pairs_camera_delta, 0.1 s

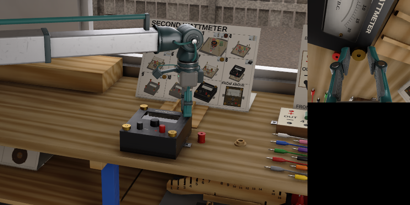R 101 21 1586, -1 93 38, -9 -38 92, 32. Base. Camera 702, 1 -93 -38

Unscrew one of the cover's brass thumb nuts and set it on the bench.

position x=+0 y=-1 z=+0 rotation rx=+0.0 ry=-2.1 rz=-0.9 grip=+2
